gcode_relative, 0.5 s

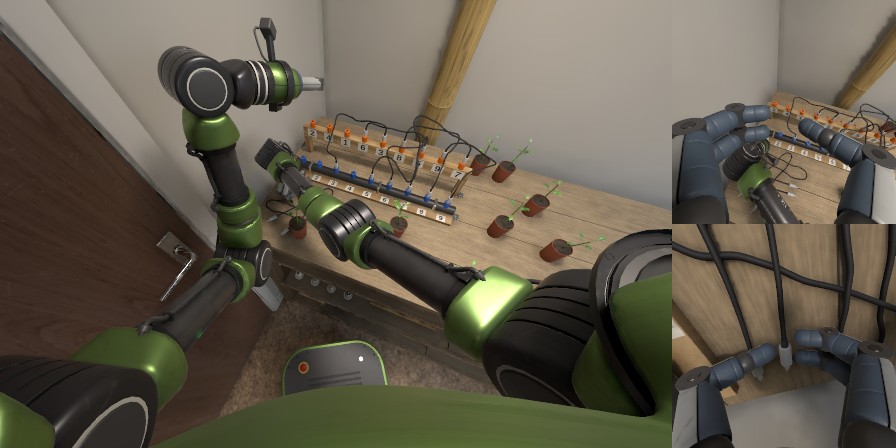R 695 70 860, -3 8 -100, -76 64 7, 18, tips 0 -17 127, 12 18 130, -12 18 130. L 627 10 1306, 85 -23 -47, -26 -96 0, 28, tips 0 23 130, 12 -22 131, -12 -22 131. Base. Camera 100 -9 1608, 51 -7 -86, -13 -99 0

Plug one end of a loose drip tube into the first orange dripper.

T1 G91 G1 X0.3 Y0.0 Z-0.2 A0.0 B0.0 C0.0 S5.3
T1 M100 (thumb) 0.0 9.0 -1.6
T1 M100 (index) 0.0 -8.3 0.2
T1 M100 (middle) 0.0 -8.8 0.1
T2 G91 G1 X0.2 Y-0.4 Z0.1
